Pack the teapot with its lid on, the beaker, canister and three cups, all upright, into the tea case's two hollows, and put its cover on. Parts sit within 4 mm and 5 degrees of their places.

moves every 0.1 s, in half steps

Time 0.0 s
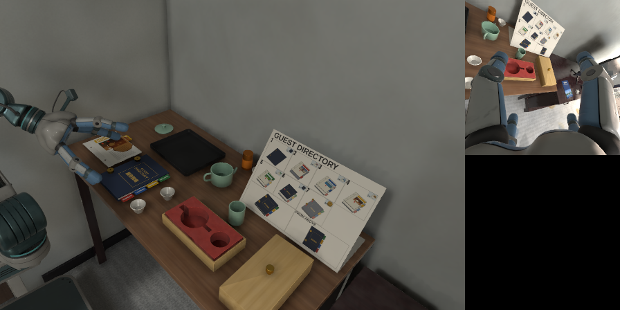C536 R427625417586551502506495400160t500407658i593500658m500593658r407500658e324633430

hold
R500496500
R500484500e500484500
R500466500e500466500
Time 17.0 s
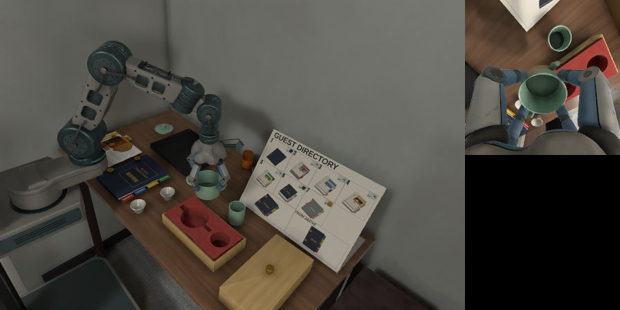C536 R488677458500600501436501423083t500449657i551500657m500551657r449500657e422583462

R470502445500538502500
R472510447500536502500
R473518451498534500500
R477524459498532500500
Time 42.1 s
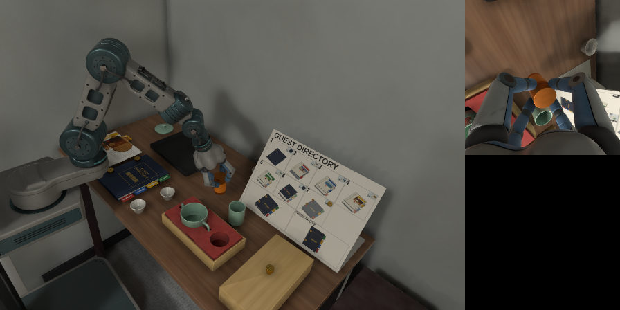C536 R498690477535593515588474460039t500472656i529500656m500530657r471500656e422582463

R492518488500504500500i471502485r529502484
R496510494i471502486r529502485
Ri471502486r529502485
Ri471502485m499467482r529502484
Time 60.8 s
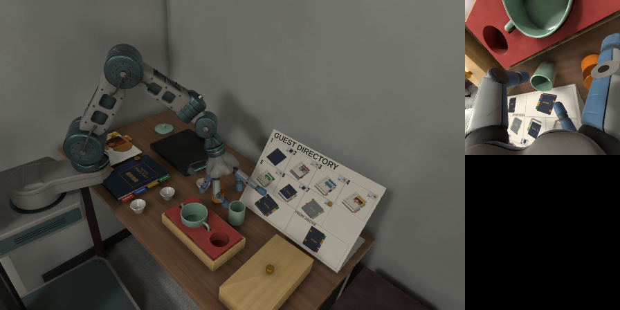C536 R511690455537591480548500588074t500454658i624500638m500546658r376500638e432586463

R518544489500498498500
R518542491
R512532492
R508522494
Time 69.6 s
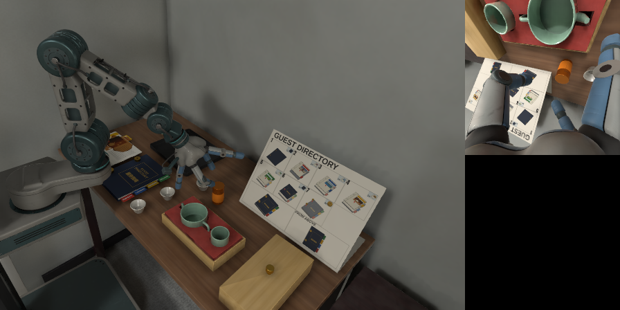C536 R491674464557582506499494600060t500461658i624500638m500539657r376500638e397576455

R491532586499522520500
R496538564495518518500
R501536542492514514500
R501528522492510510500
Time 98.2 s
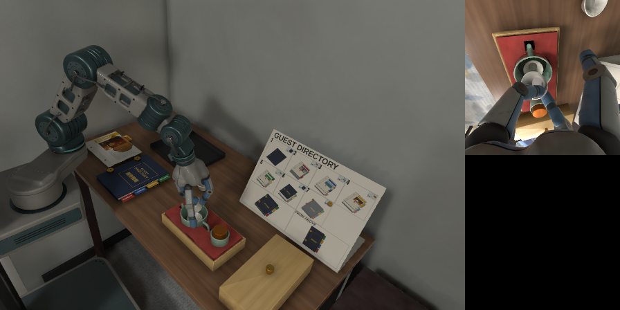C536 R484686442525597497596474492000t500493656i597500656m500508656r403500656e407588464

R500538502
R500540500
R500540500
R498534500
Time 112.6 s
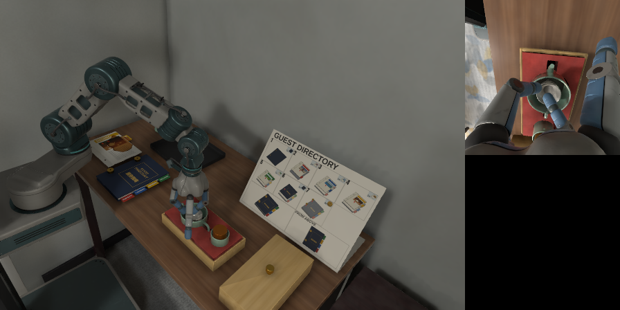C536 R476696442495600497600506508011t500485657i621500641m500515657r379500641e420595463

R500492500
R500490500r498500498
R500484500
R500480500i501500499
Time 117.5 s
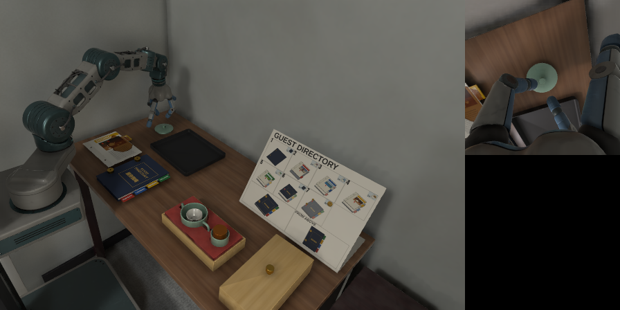C536 R428694594502600508595500468033t500474657i624500638m500525657r376500638e391612529

hold
hold
R500510500
R500522500
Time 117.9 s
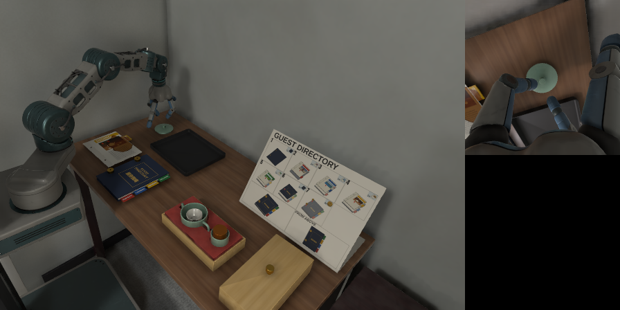C536 R428695594502600508595500468033t500474657i624500638m500525657r376500638e391612529

R502538502
R502548502
R502550502
R500546502502498500500
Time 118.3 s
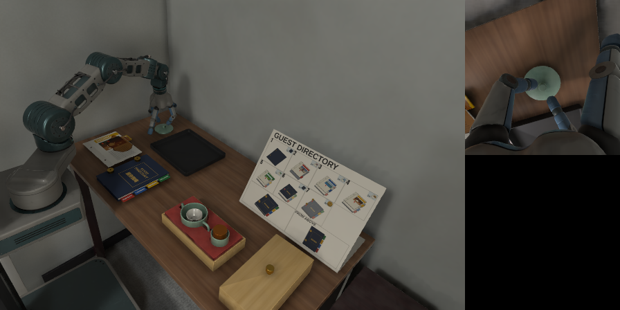C536 R428705595502600508595500468033t500474657i624500638m500525657r376500638e392616531

R500536504
R502524502
R500512502
R500504500
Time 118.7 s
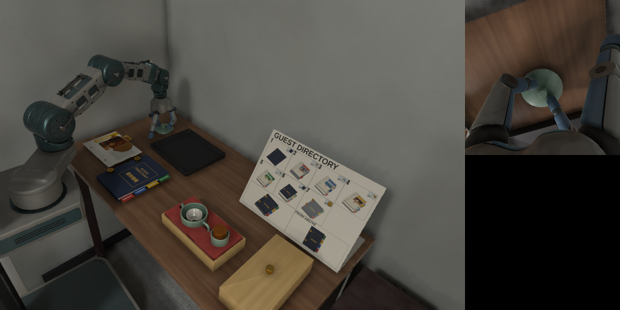C536 R428710595502600509595501469033t500474657i624500638m500525657r376500638e393618532

hold
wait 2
Rt500511500m500489500
hold
Rt500512500m500488500
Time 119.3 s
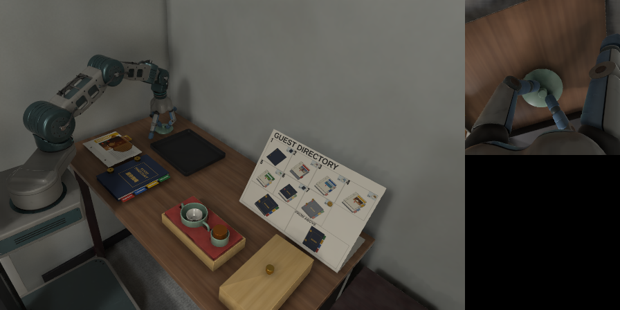C536 R428710595502600509595501469018t500482657i624500638m500518657r376500638e393618532

Rt500505498i499500501m500492497r501500500
Rt500511493i497500503m500481489r503500503
Rt500518488i493500506m500471480r507500506
R500492500t500518488i493500506m500472480
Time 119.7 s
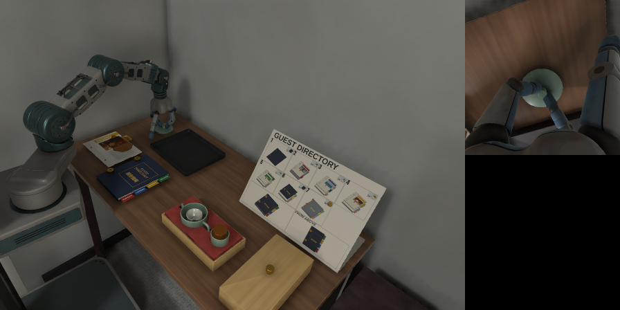C536 R428710595502600509595501469011t500485656i621500641m500515657r379500641e393618532

R500480500t500518488i493500505m500472480r507500505
R500472498t500518489i493500505r507500505
R502472496500502500500i493500505r507500505
R507470482500504500500i493500505r507500505
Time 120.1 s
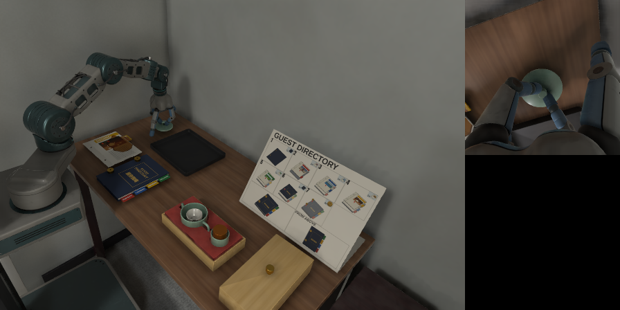C536 R428705595502600509595500469011t500485655i612500647m500515656r388500647e392616531

R513464460500508500500i493500505r507500505e491468476
R522460435500512500500i493500504r507500504
R527460415498514500500r506500504
R533462401498516500500
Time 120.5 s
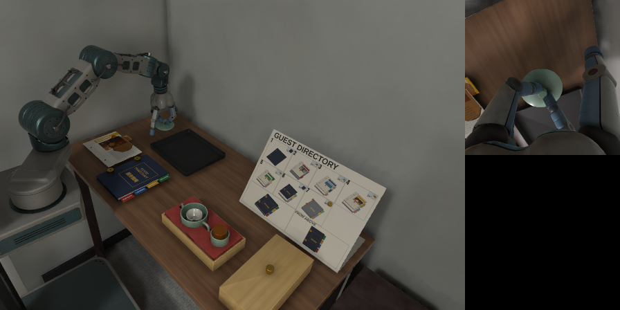C536 R432697583503600509592500462011t500485655i604500653m500515656r396500653e390606523

R533466397498516500500i496500502m500471480r504500502
R533472395498516500500i495500502r501500500
R533476397498516500500
R535478395498516500500i496500502r501500500
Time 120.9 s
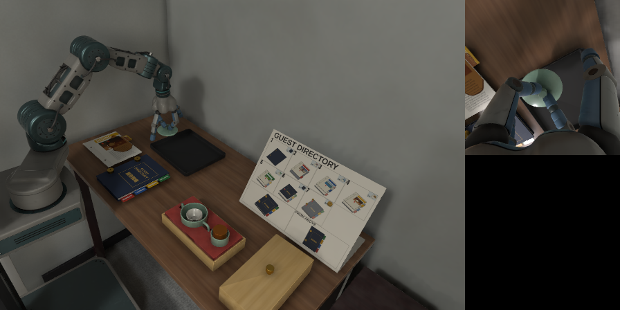C536 R439691562505600509587500451011t500485655i599500655m500515656r398500654e389596511

R535478395498516500500r503500501
R535480395498516502500
R535482395498516502500t500517490r503500501
R535482395498516500500
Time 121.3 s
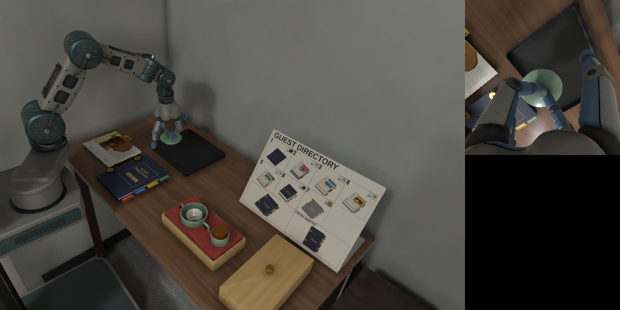C536 R447687540505600508581500442011t500485655i597500656m500515656r402500655e390589500

R535484395500516500500e501488456
R533486395500516500500
R533486395498516500500
R535488395498516500500
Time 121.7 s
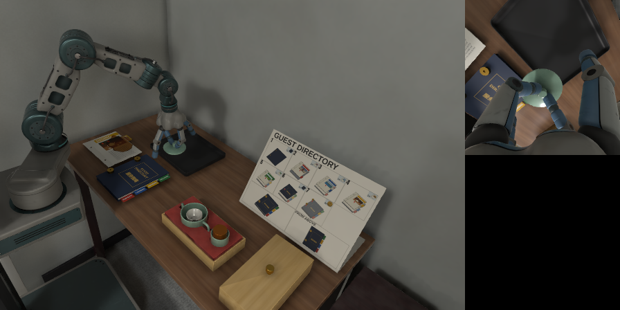C536 R454684518507600507574500433011t500485655i597500656m500515656r403500656e390586490

R535490393498518502500
R535490393498518502500
R535490395500516500500
R535492395500516500500
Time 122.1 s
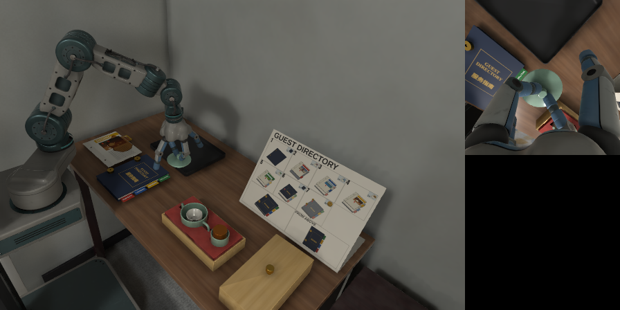C536 R461682496507600506565500424011t500485655i597500656m500515656r403500656e393584482

R535494393500516500500
R535496393498516500500
R535498395498516500500
R533500395498516500500
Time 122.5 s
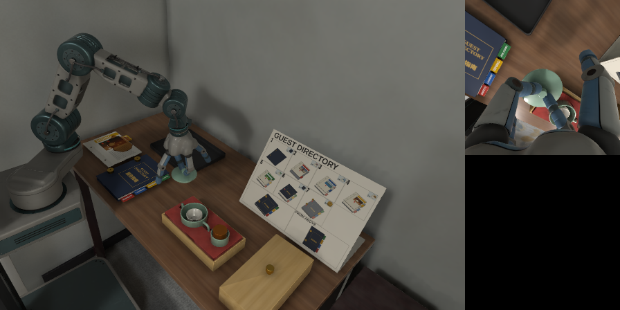C536 R469681474508600505556500417011t500485655i597500656m500515656r403500656e399584475

R533504395500516500500
R533506399500516500500e537516461
R531510407500514500500
R526512423498512500500
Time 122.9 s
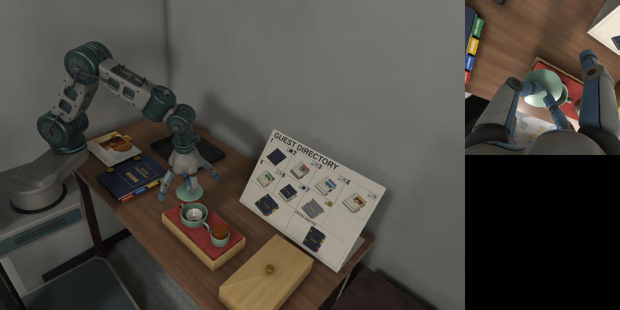C536 R475683453508600504547500412011t500485655i597500656m500515656r403500656e407587467

R522516437498510498500
R515516456500508498500
R507512474
R504506488
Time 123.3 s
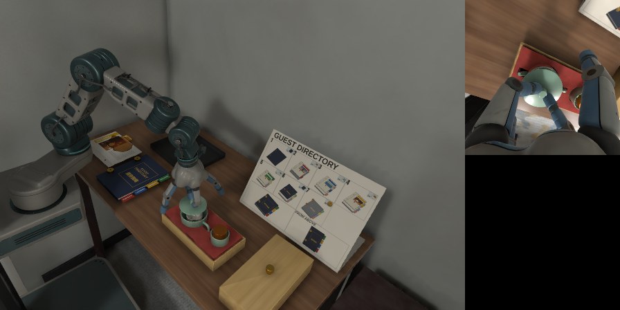C536 R479686443508600504542500409011t500485655i597500656m500515656r403500656e412589462

R502502496
hold
hold
R500504500496500498500
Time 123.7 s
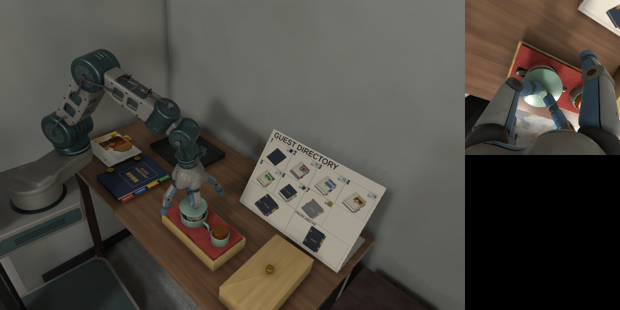C536 R479686442509600504542500409011t500485655i597500656m500515656r403500656e413589461

R502508502492500498500
R502514502488500496500t500517491m500470479
R502516504488500496500
R498516502490500496500
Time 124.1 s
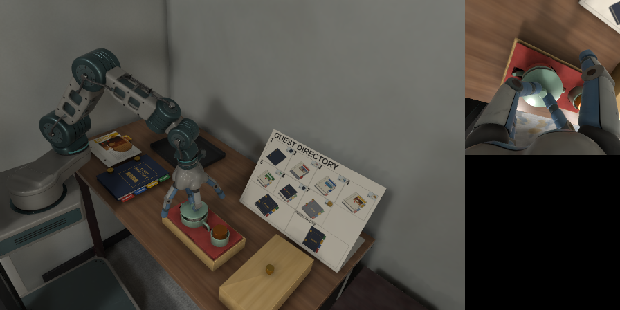C536 R480689442511599496542492409011t500485656i597500656m500514656r403500656e412590464

R498514502492500496500
R498512502
R498508504
R498504504
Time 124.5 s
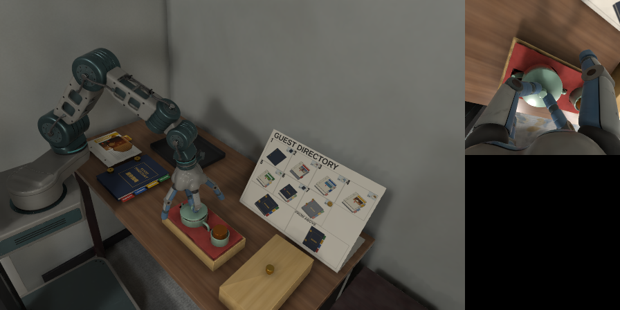C536 R479692443513599494542489410011t500485656i597500656m500514656r403500656e412590465

R498502504
R500502502504500502500
R502504498510500504500
R502506494514500506500
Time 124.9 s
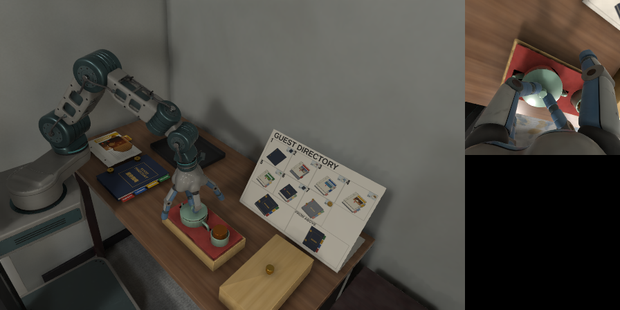C536 R479692443511599498542493409011t500485656i597500656m500514656r403500656e413590464

R502506492514500506500
hold
hold
hold
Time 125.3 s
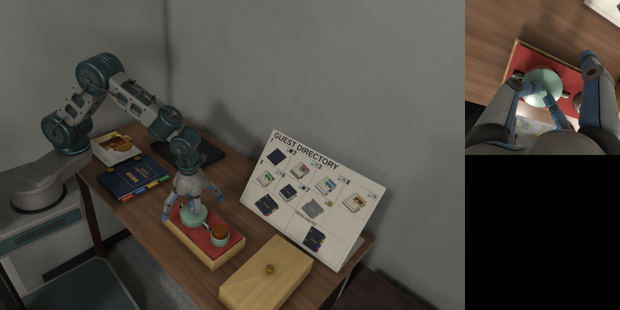C536 R479693442509600502542499409011t500485656i597500656m500514656r403500656e415591461

R500500500
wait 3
Rt500509496m500484491
Rt500501500m500501500
Rt500498500m500502500
Rt500496500m500504500
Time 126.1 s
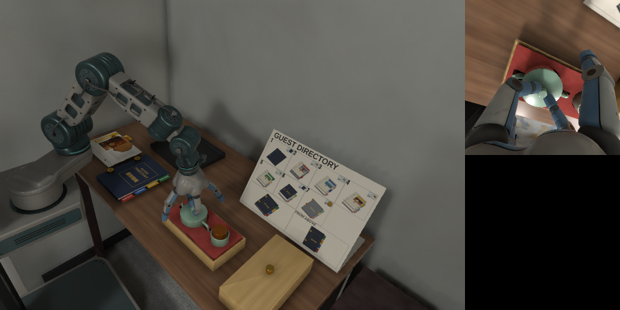C536 R479693442509600503542499409015t500483656i597500656m500517657r403500656e415591461

hold
Ri502500499m500502500r498500499
Ri512500493m500503500r488500494
Rt500498501i517500490r485500492
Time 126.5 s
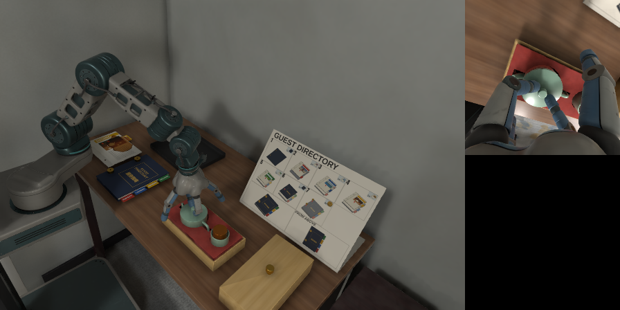C536 R479693442509600503542499409021t500480656i600500654m500520657r400500654e415591461

R500494500i518500489r482500489
R500486500i515500489m500502501r485500489
R500474500i510500492r489500491
R500464500t500499500i506500495r493500494
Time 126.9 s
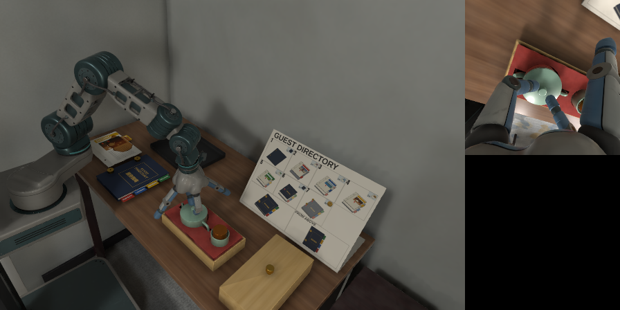C536 R479690442509600503542499409025t500478657i620500642m500522657r380500642e414590461

R500464500i504500497
R500474500r498500498
R500484500r499500499
Ri501500499
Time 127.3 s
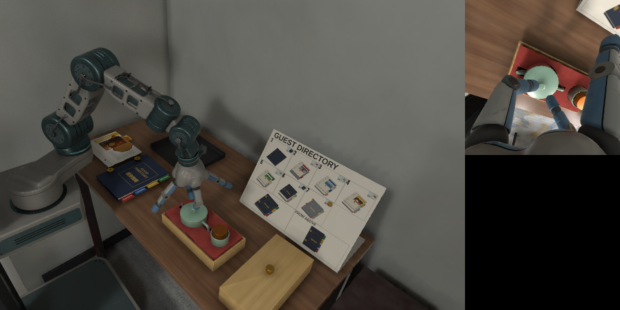C536 R479685442509600502542499409026t500478657i623500639m500523658r377500638e412588462

hold
hold
R506496494500504496500t500492500m500508500
R510492488500506492500
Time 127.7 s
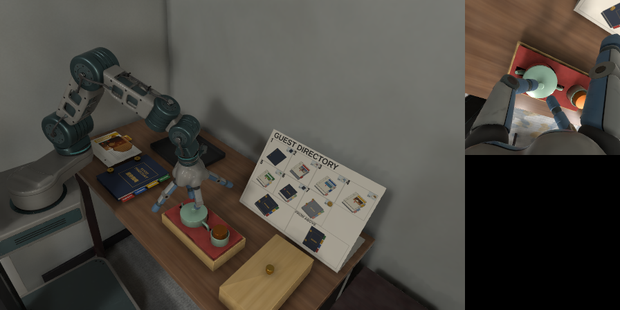C536 R480684442511599502540498408034t500473657i624500638m500526658r376500638e412588462

R517486480498510488500
R525484475498514484500
R535480467499520478500
R541480459499524476500
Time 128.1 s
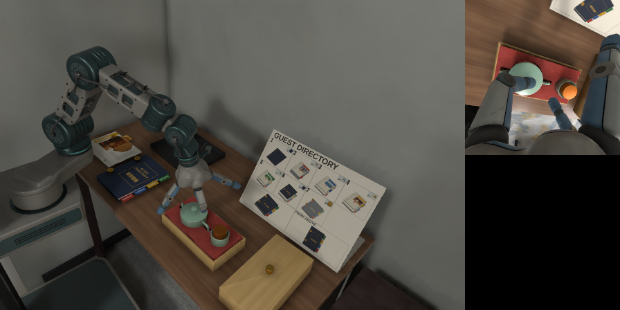C536 R487680436523597500529493404042t500470657i624500638m500530658r376500638e411587461

R548480451501526474500
R554482446501526474500e503510482
R560486440503528476500
R564488438503532478500
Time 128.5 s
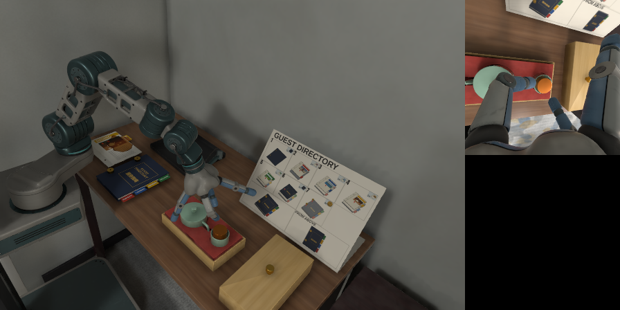C536 R498677424539592494507491401042t500470657i624500638m500530658r376500638e412589457

R572492432504534484500
R576496428506534488500
R578500424506536494500
R578506426506536498500
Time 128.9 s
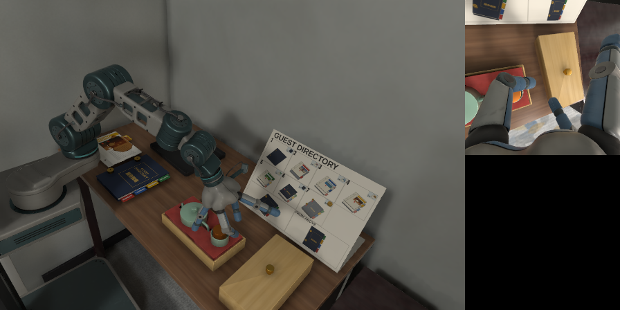C536 R514676409542590488481495402042t500470657i624500638m500530658r376500638e424594449

R578512430506534500500
R572516436506532500500
R560520448506528500500
R547522459504524500500
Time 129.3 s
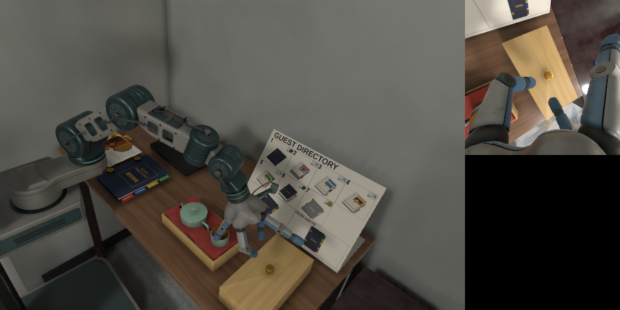C536 R528680397537591484460500408042t500470657i624500638m500530658r376500638e439603440

R533518473502516500500
R520514485500510500500
R508508494
hold
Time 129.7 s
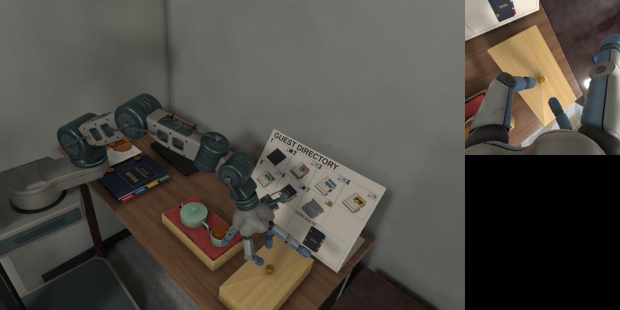C536 R532682393536592482454500411042t500470657i624500638m500530658r376500638e445608437

R500500500
hold
hold
R504510498e506514498
R508522496
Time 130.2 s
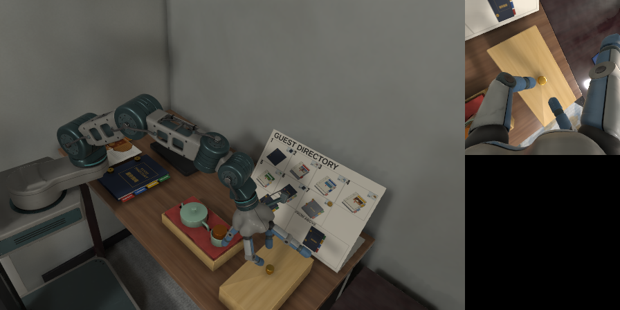C536 R532683393536591481454500411042t500470657i624500638m500530658r376500638e445609437

R514536494
R516542492
R516544490
R516540492
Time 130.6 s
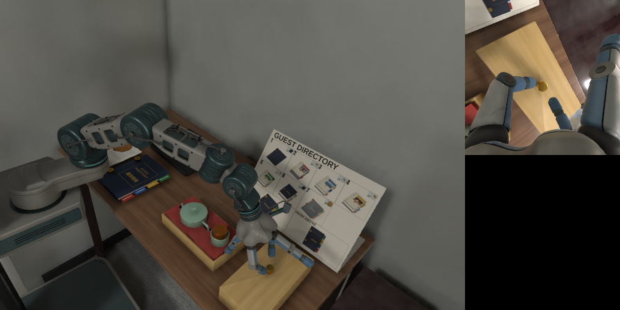C536 R535691392536592482454500411042t500470657i624500638m500530658r376500638e449614435

R512532494
R508522496
R504510496
hold
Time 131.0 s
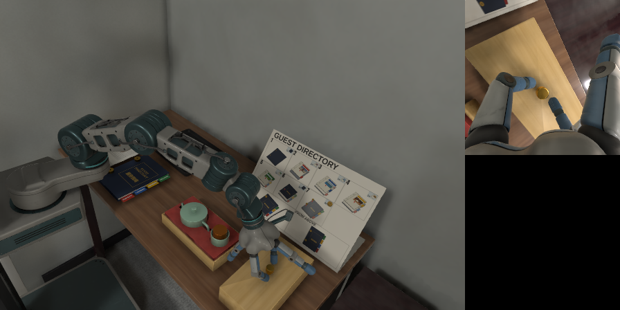C536 R537696391536591481454500411042t500470657i624500638m500530658r376500638e451617433

hold
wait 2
Rt500505500m500494500
Rt500512500m500487500
Rt500512500m500487500
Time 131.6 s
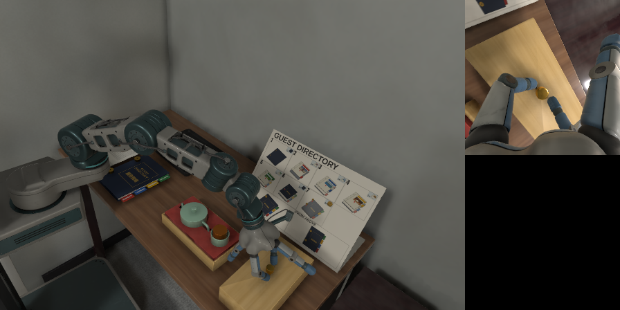C536 R537696391536591481454500411032t500475657i624500638m500525658r376500638e451617433

Rt500509500
Rt500505498i499500501m500491496r502500502
Rt500512493i496500503m500480488r505500505
R500500500t500518488i493500506m500470480r507500506
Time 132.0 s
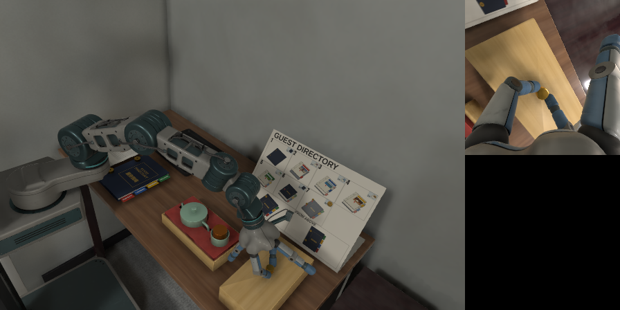C536 R537696391536591481454500411018t500481657i623500640m500518657r378500640e451617433

R500488500t500519488i493500506r507500505
R500472502500498500500t500520489i493500505m500470481r507500505
R500458500500496500500i493500505m500470480r507500505
R496450502500492500500i493500505r507500505
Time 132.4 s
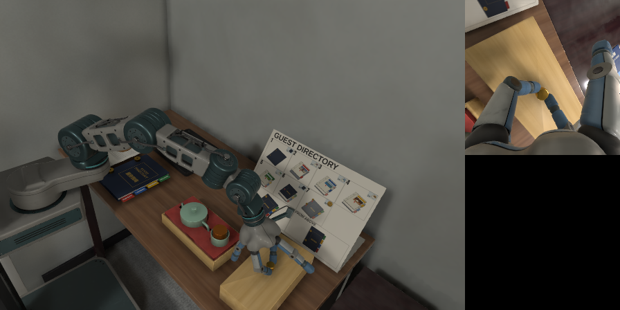C536 R537692391536592482456500410017t500482656i614500647m500518657r387500646e451615433

R490444506500482500500i493500505r507500505
R482440513500472500500i493500505r507500504
R473438519500464500500i493500504r507500504
R465438527500462500500i496500502r507500504
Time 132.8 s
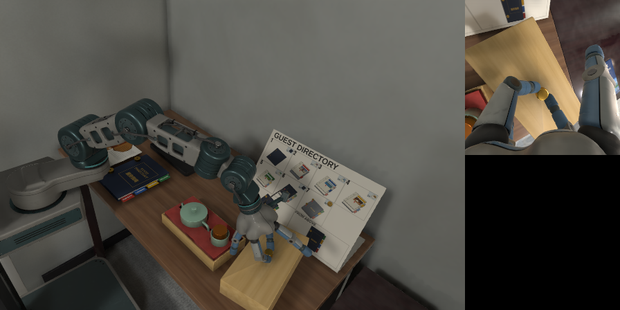C536 R534680394539591488473500404017t500482656i606500652m500517657r395500652e445608433

R461442531500462500500r507500504
R457448537502460500500i497500501
R453454539502460500500i496500502e458470505
R451458539502460500500
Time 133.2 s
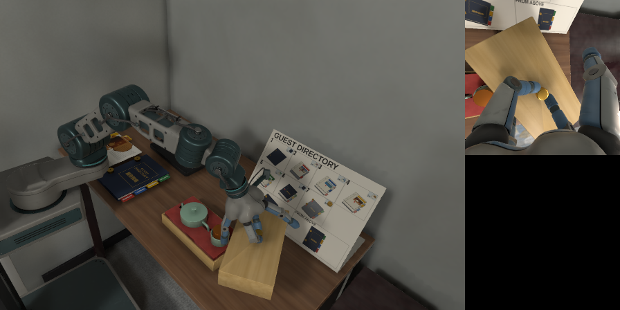C536 R526670401541591500500500400017t500482656i601500654m500517657r401500656e436600434

R449462542500460502500i496500502
R447466544500460502500
R445472544502460502500
R445474546502460500500
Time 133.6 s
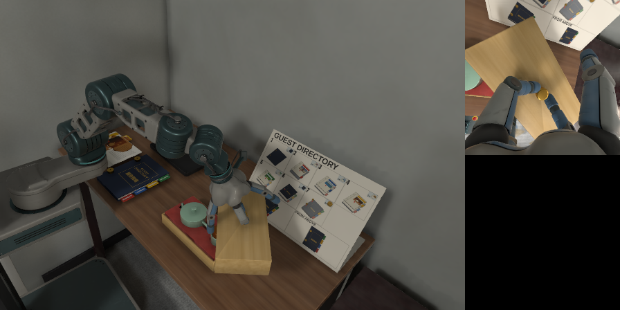C536 R515663410539591511529499404017t500482656i598500656m500517657r402500656e429594436

R445480546502460500500
R445484546502460502500
R443490548502460502500
R442494548502460502500
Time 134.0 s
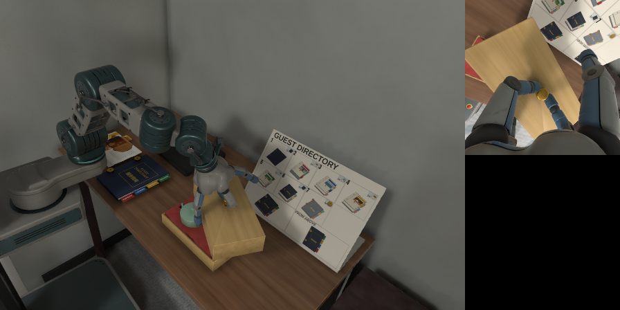C536 R503660420535591522554499416017t500482656i598500656m500517657r402500656e422590439

R442502548500460502500
R445510546500462502500
R453522543502464500500e484506512
R459528535502468500500
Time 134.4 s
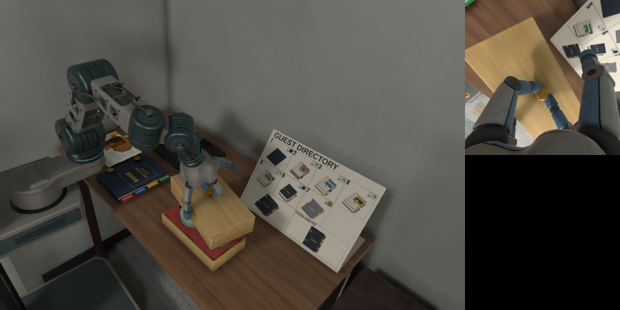C536 R492662430527591530575499434017t500482656i598500656m500518657r402500656e417588442

R469530525500472502500
R479528517500478502500
R488524510500484502500
R492516506500490500500
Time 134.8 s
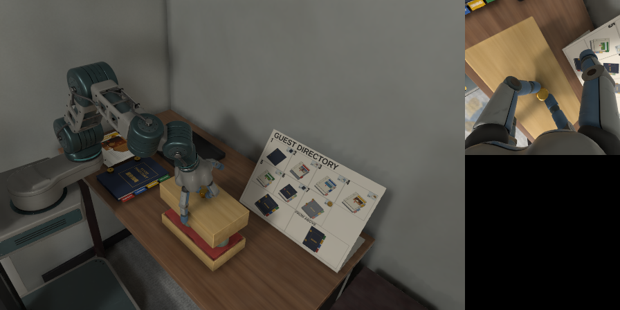C536 R487668434521591534585500447017t500482656i598500656m500517657r402500656e417590443

R496506502500494500500
hold
hold
hold
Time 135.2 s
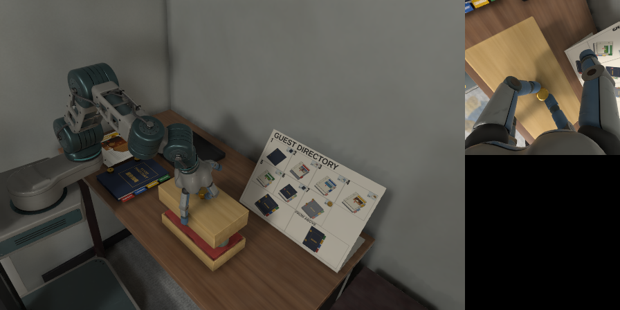C536 R487669434520591535586500450017t500482656i598500656m500517657r402500656e417591442

hold
R500500500
R500504500
R500506502498502500500
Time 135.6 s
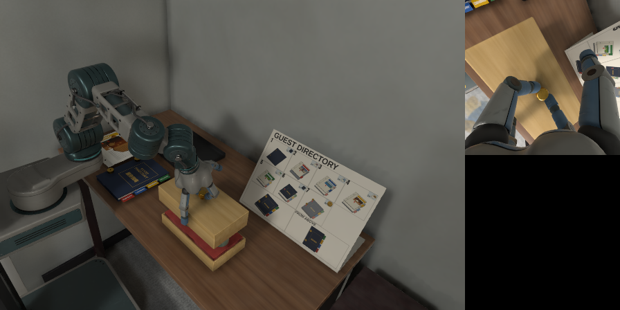C536 R487670434520591535586500450017t500482656i598500656m500517657r402500656e417591442

R500506502
R500510502496502500500
R500516500
R500528500
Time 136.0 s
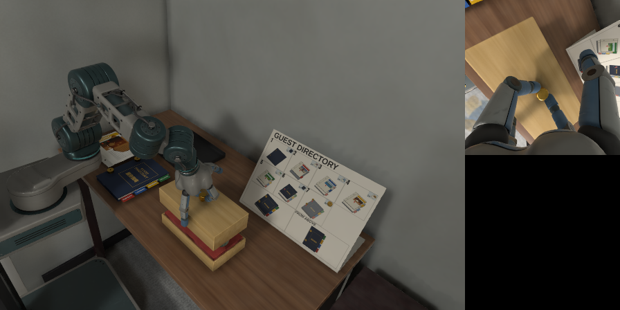C536 R487673435521592533586499449017t500482656i598500656m500517657r402500656e417591444

R500540500
R500542500
R500536500
R498530500
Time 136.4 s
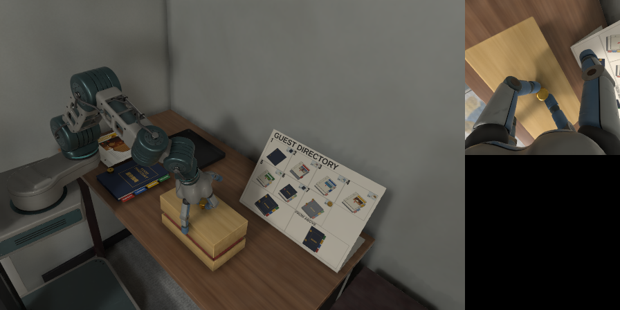C536 R487681435521592533586499449017t500482656i598500656m500517657r402500656e418594443

R498524500e500518498
R498516500e500514498
R498508500
R500504500
